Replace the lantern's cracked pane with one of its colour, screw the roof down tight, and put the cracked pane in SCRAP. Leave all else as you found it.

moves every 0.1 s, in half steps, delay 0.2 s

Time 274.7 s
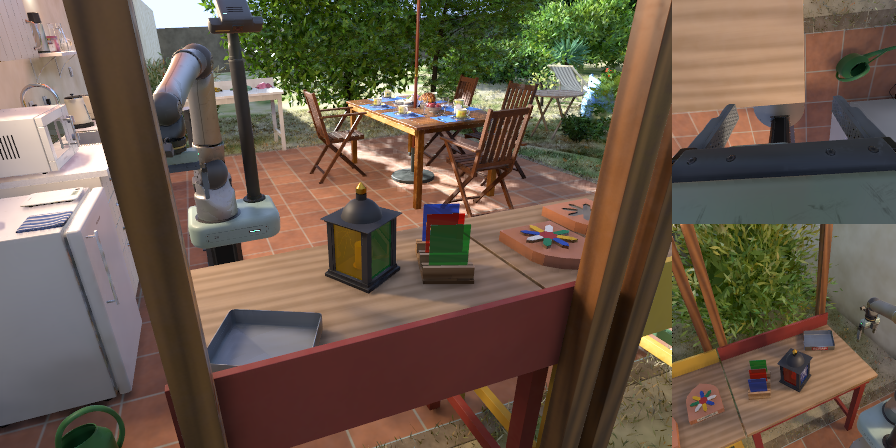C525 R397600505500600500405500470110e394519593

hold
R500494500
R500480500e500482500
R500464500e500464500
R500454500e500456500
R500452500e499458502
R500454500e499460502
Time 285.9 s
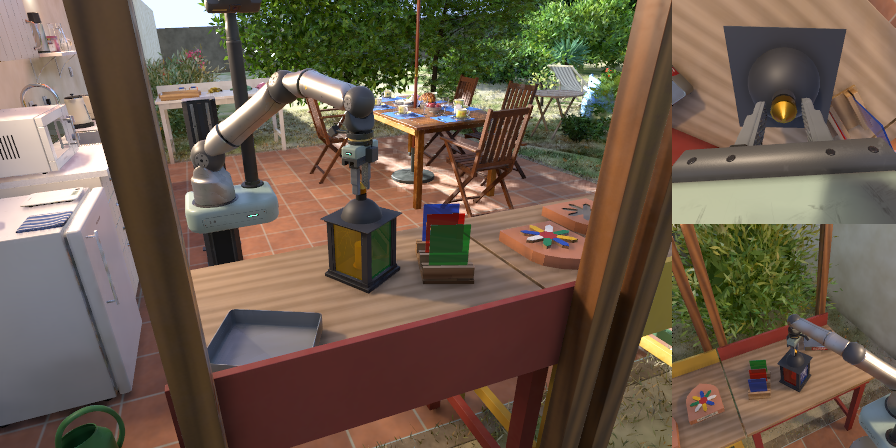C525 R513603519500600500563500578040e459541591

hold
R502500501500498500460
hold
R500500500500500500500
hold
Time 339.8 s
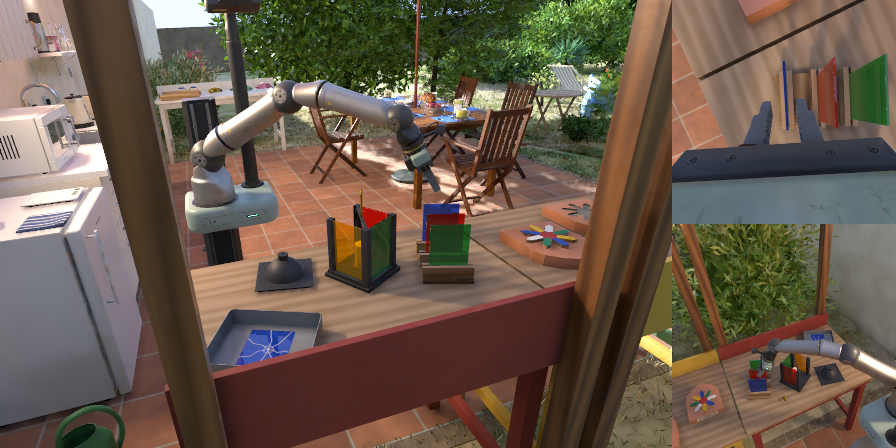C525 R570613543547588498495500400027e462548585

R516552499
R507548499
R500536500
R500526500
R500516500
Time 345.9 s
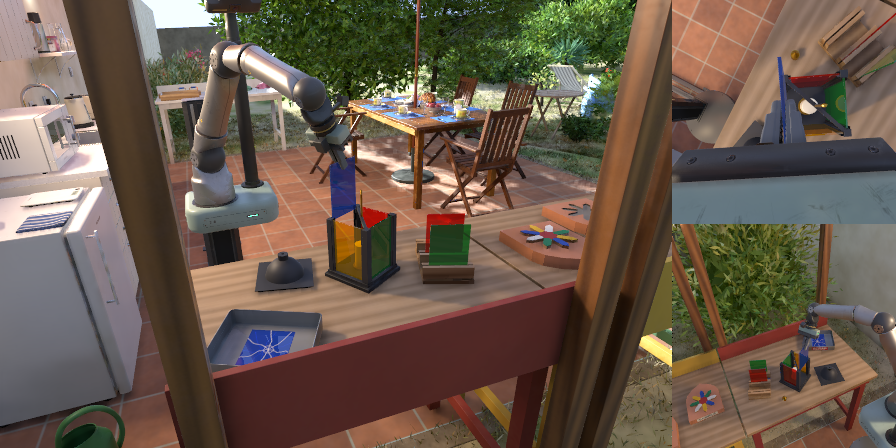C525 R501589529531588536576500435003e423518573

R500564500e515510492
R500568500e518514491
R500570500e515516488
R500568500e514516485
R500568500e515518483
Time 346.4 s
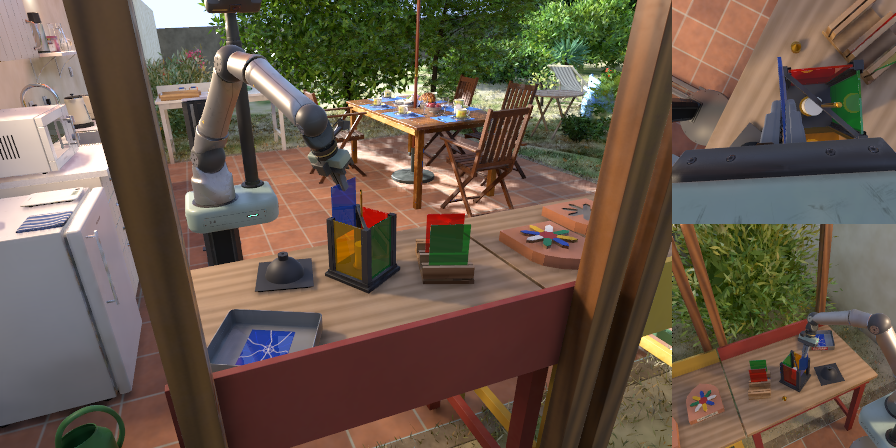C525 R501606529531588536576500435003e426521571

R500560500e514518485
R500552500
R499538502
R499526502
R500516500
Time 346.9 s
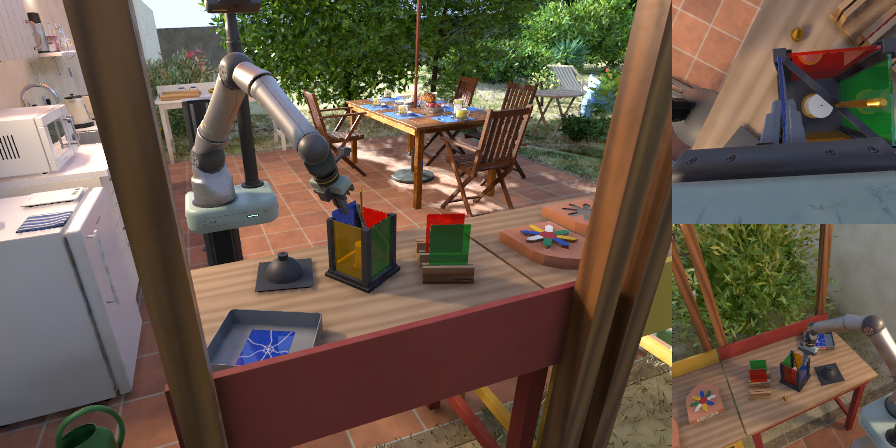C525 R501622529531588536576500435003e430526566

R500512500
R500506500
hold
hold
R500502500500500500518
hold
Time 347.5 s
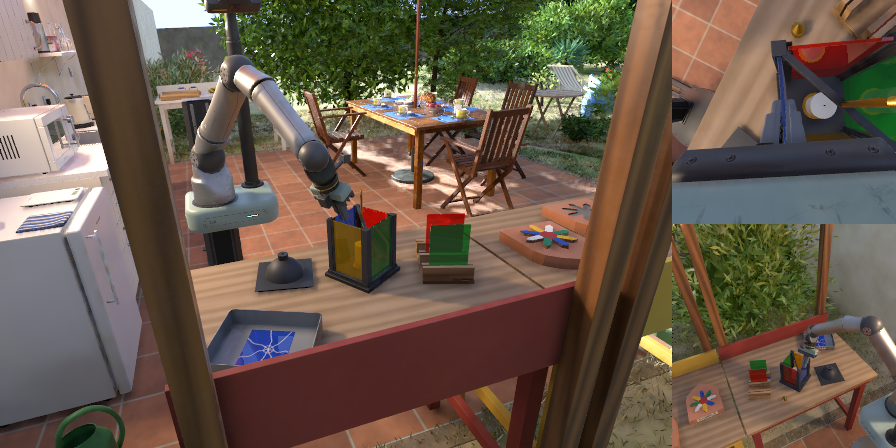C525 R501626529531588536576500435003e431528565

hold
hold
hold
hold
hold
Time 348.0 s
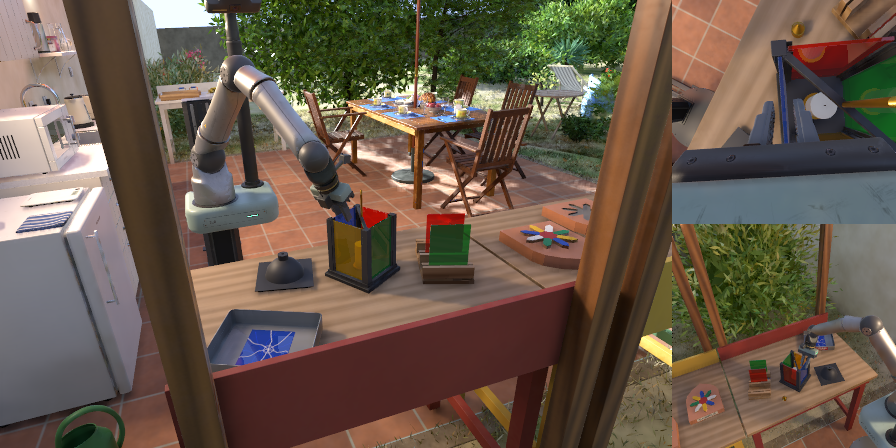C525 R501627529531588536576500435021e431528565

hold
R500484500
R500468500
R497458501
R496458500
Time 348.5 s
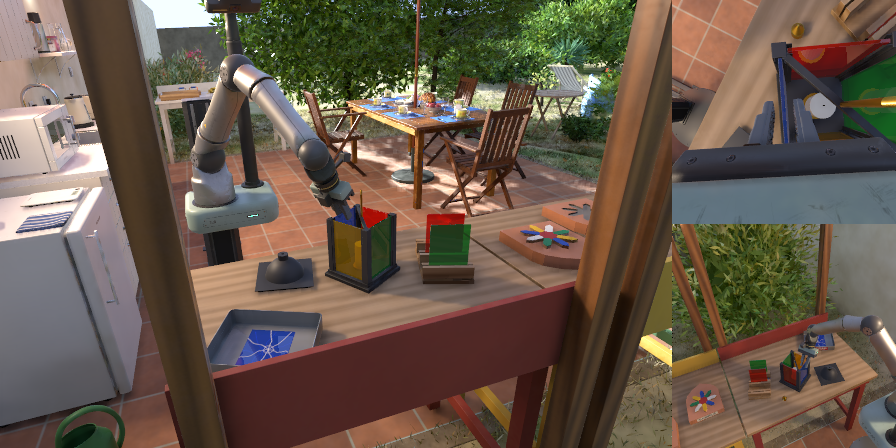C525 R501624529531588536576500435021e430527565

R480470499499502502500
R461484498498504504504
R438494498495508509500
R426502496492512516512
R421516492487516521500
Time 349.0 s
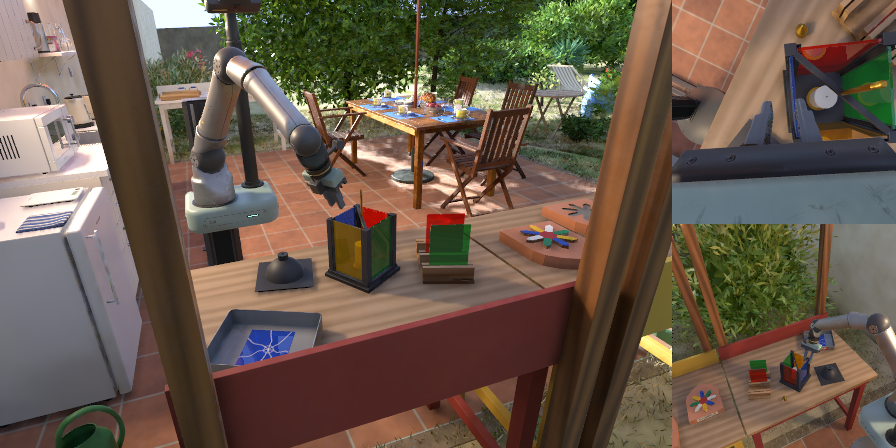C525 R495616529530589534574501433025e426522569

R421530483485518521513e491482527
R421540474484518523500e501490521
R423548470484520523504
R425554471482522522500
R425554471481520520500
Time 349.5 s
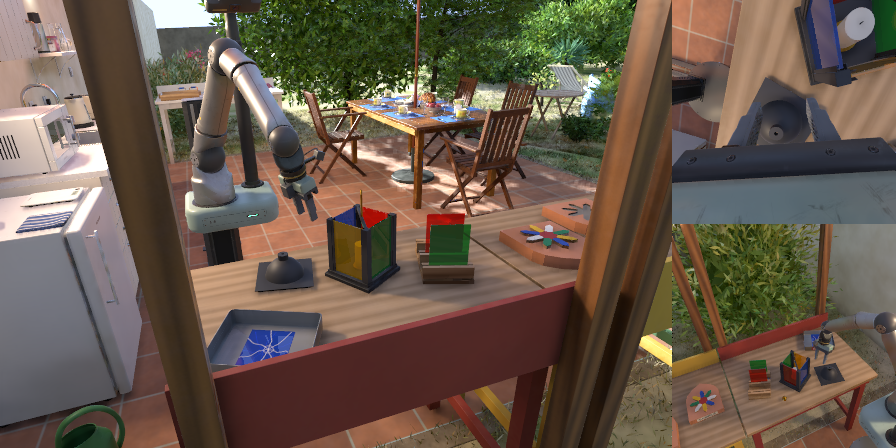C525 R473624524516597518562505422055e421516576

R429550473482518518500
R434546476486516515500
R449536481491510509500
R462526486496504504500
R479514494
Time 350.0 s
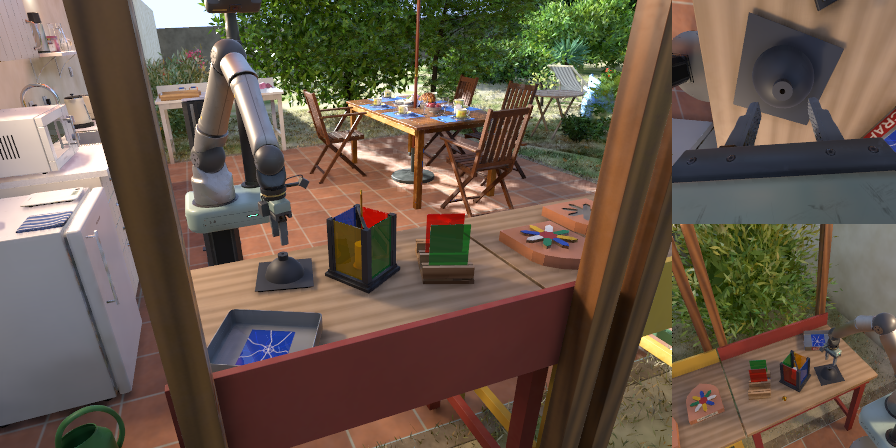C525 R453638517501600502547501412055e423517576

hold
R500500500
hold
R502502501500500500496
R514518507
R527534514
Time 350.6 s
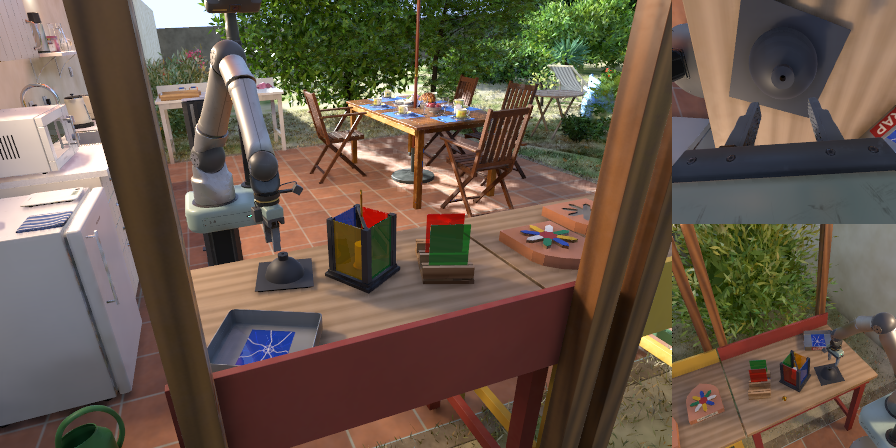C525 R450640516500600500546500411055e423518574

R527540514e532520494
R521538511
R512530506
R504522502498498499497
R498512499
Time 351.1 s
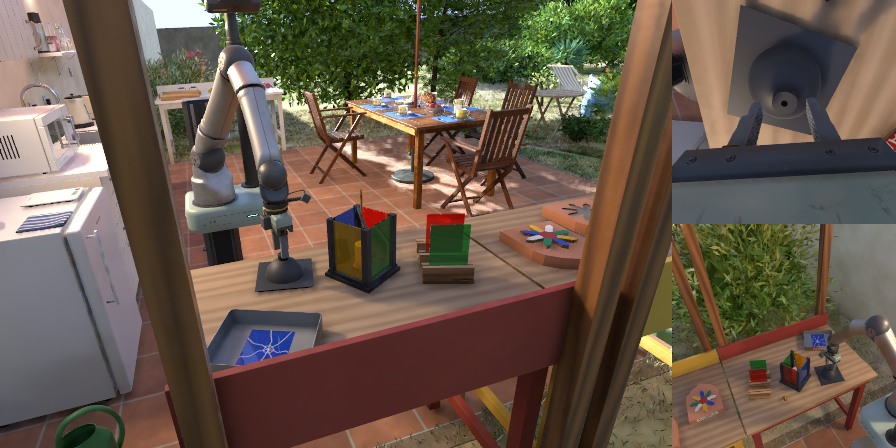C525 R455648519500600500546500411051e429522573

R500504500500500500500
hold
R500500500500500500460
R500500500500500500460
R500500500500500500490
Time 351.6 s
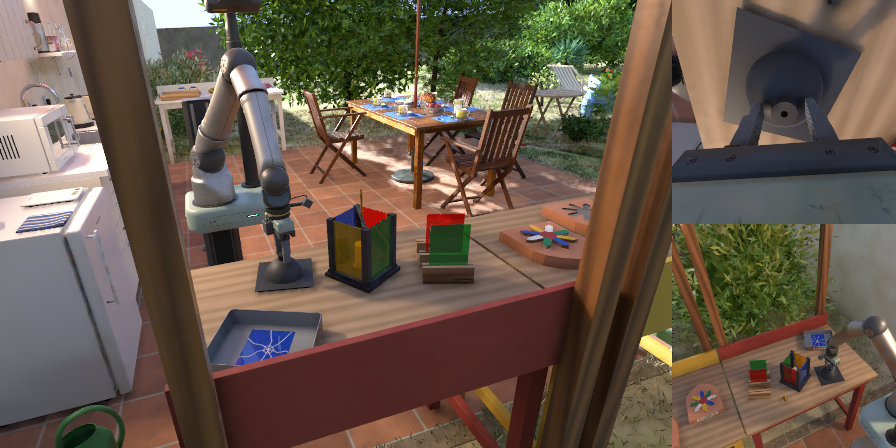C525 R455651519500600500546500411048e430523571

R500500500500500500490
R500500500500500500490
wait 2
R500482500
R500460500
R503436499500502500500
R506418501500506500500
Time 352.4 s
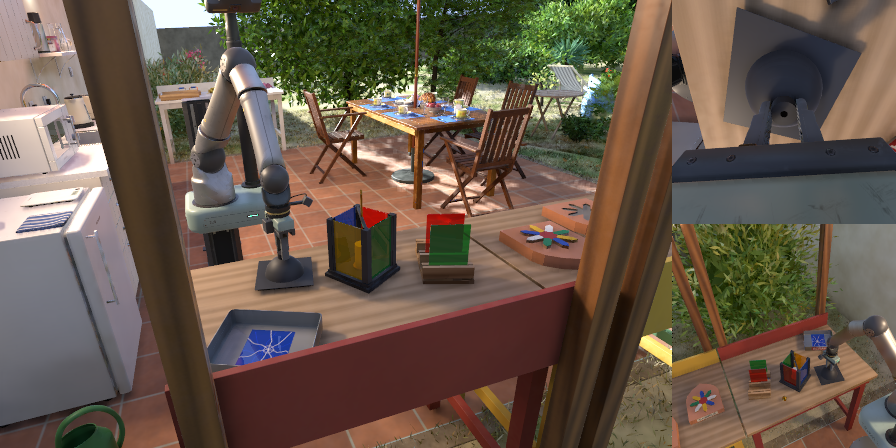C525 R455649519500600500546500411027e430523572

R511402501500514500500
R515394501500520500500
R519392498500524500500
R522394500498528499500e478480538
R527396500498528499500e485484535
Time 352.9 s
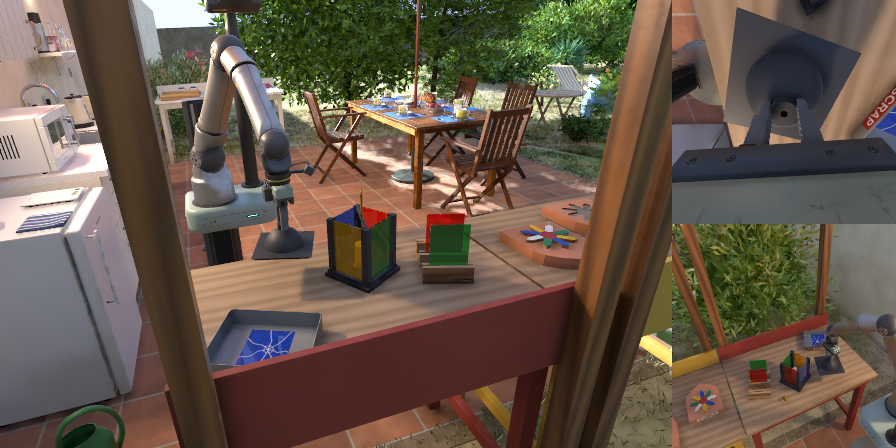C525 R458624519500600500535500406027e422514582

R535396502500528500500
R543400499500530500500
R550406498500528500500
R563414500501528498500
R576426500499528497500
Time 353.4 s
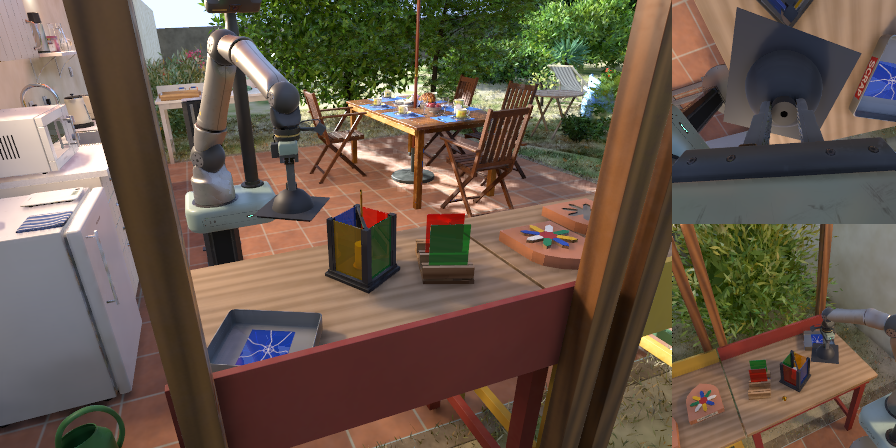C525 R468596519500600500507500400027e418510590

R589444500498528499500
R599464499500528500500
R604482499500526500500
R602494498498522499500e575554480
R592504499499516497500
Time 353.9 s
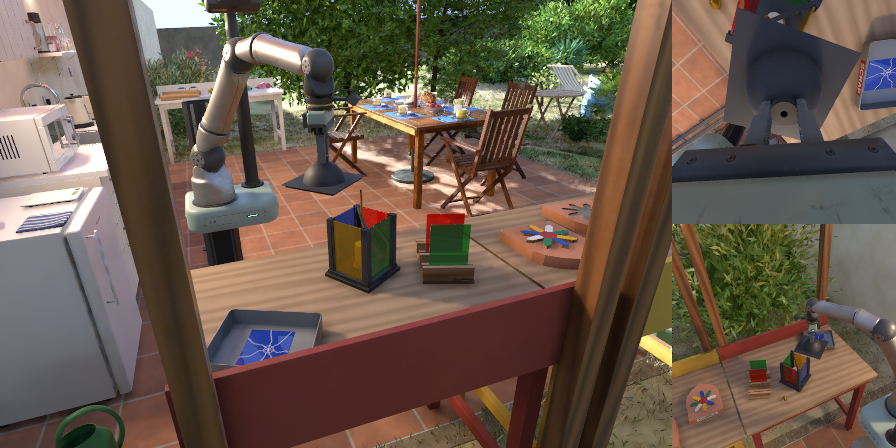C525 R491580519500600500480500402027e429516587

R578512501501510498500
R552518499500504500500
R530526499
R511542501
R502554501
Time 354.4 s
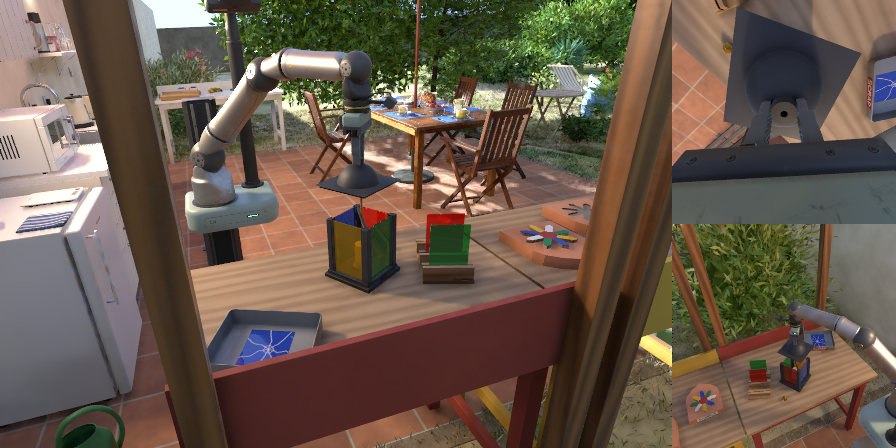C525 R512584519500600500469500405027e446530581

R500554500
R500544500
R497524501
hold
hold
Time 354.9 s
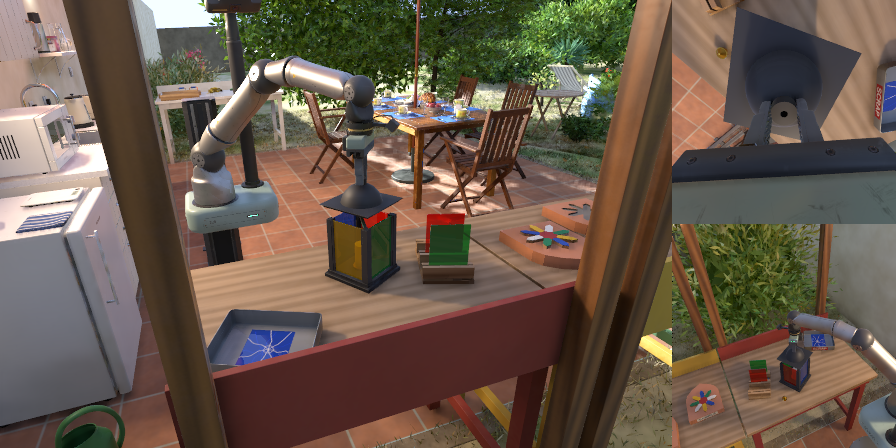C525 R513598519500600500469500405027e448532581

R500496500
hold
R500502500
R501508498
R500512500
R500512500500502500500
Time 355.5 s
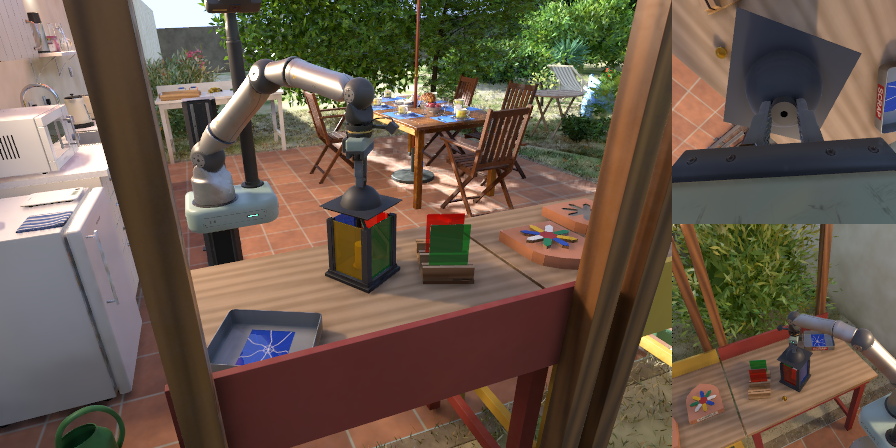C525 R513599519500600500469500405027e448532581

R500510500
R500508500
R499510502
R499514502
R500514500
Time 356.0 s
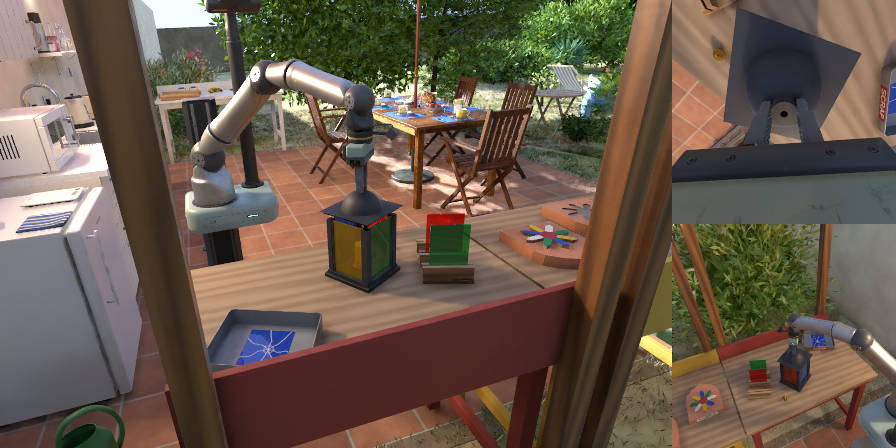C525 R513602518500600500468500405027e448532581

R500510500
R500508500
R500506500
R498504499
R498502499
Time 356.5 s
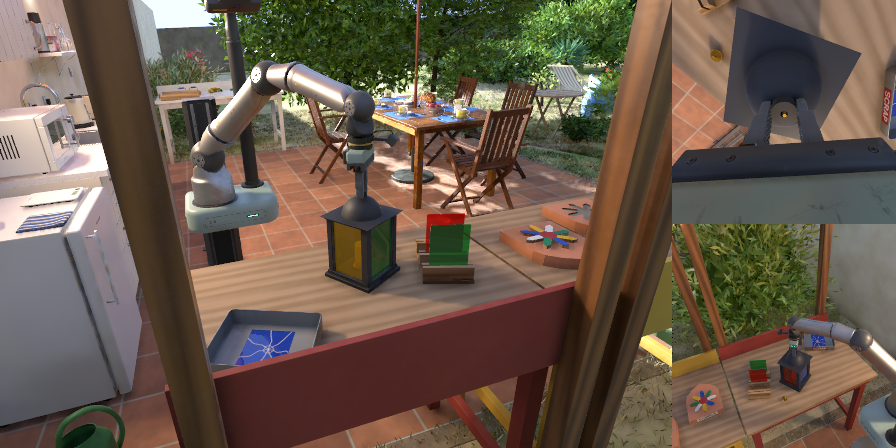C525 R513606519500600500469500405027e449533581

R500500500
hold
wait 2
R500498500
R500504500500500500523
hold
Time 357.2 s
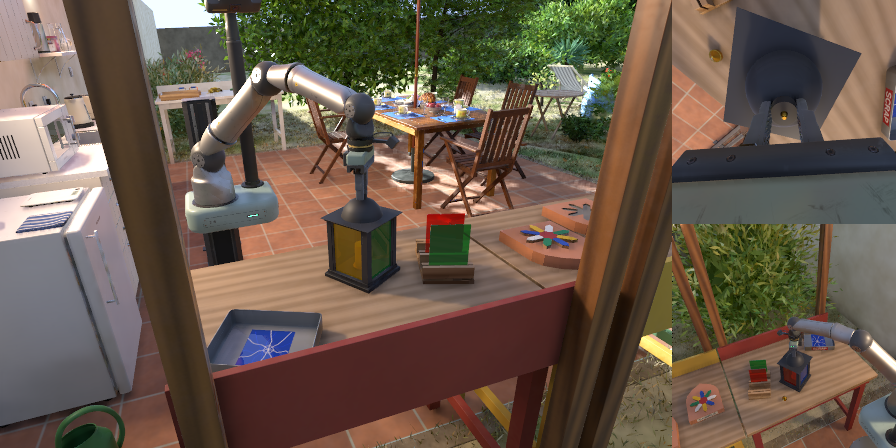C525 R513607519500600500468500405027e449533581

hold
hold
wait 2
R500482504
R504464509
R514460525e502494519
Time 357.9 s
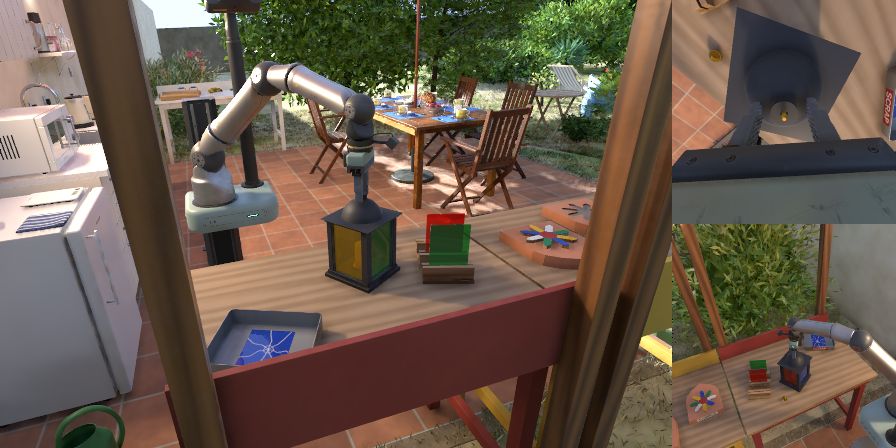C525 R513608519500600500468500405050e449533581

R526470542
R538488562
R543506571500500500503
R544528578
R542548577
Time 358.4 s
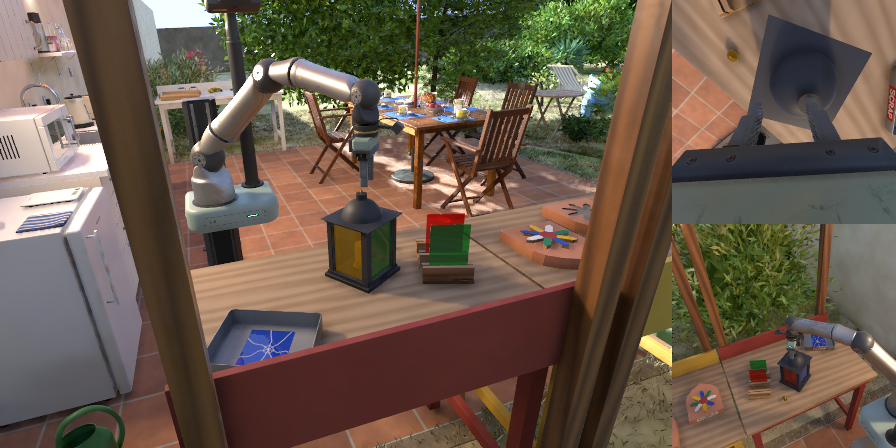C525 R519600528500600500469500405050e450532586

R536566570
R532578561
R524586550
R519590543e527526522
R513594536e527530518
